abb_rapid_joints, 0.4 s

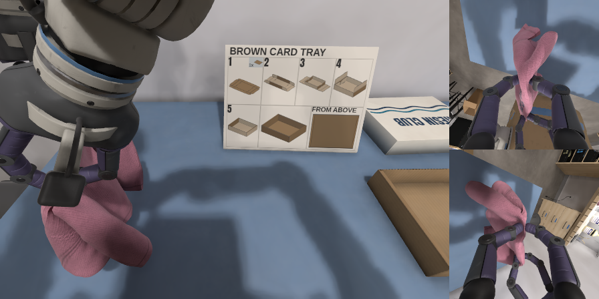R joints 131 -9 -80 90 -50 24 108, 246 193 1064, -4 63 -78, -27 74 61, 0, tips 0 -9 143, 0 7 145. L joints 159 3 -147 88 -68 75 -104, 356 236 1050, -20 7 -98, 34 -93 -14, 0, tips 0 10 144, 0 -7 143. Torso joints 374. Base. Head 0 45. Camera 117 1 1245, 70 0 -71, 0 -100 0
T_ROB_R: MoveAbsJ [131.5,-9.3,-79.6,89.9,-50.5,23.6,107.7], vmax, fine, tool0;
T_ROB_R: g_MoveTo 0.0;
T_ROB_R: Set_thumb [0.0,-9.1,143.5];
T_ROB_R: Set_index [0.0,7.4,144.7];
T_ROB_L: MoveAbsJ [158.7,3.2,-147.3,87.9,-68.2,75.4,-104.4], vmax, fine, tool0;
T_ROB_L: g_MoveTo 0.0;
T_ROB_L: Set_thumb [0.0,9.9,143.9];
T_ROB_L: Set_index [0.0,-6.8,143.3];
Set_torso [373.9];
Set_base [0.0,0.0,0.0];
Set_head [0.1,45.0];

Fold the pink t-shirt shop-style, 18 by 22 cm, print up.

T_ROB_R: MoveAbsJ [131.5,-9.1,-79.5,89.9,-50.5,23.7,107.6], vmax, fine, tool0;
T_ROB_R: Set_thumb [0.0,16.7,127.3];
T_ROB_R: Set_index [0.0,-30.9,116.4];
T_ROB_L: MoveAbsJ [157.7,3.3,-145.7,86.7,-72.0,74.9,-106.8], vmax, fine, tool0;
T_ROB_L: Set_thumb [0.0,-16.6,127.3];
T_ROB_L: Set_index [0.0,28.6,118.2];
Set_base [0.0,-0.2,0.0];
